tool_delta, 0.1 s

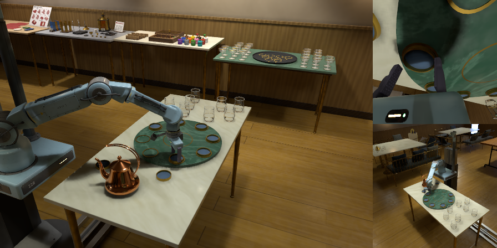R -58 778 1188, 0 100 1, -37 -1 93, 72. Base. Camera 827, 0 47 88, 100 0 0

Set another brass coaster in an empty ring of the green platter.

R514475489500500507500
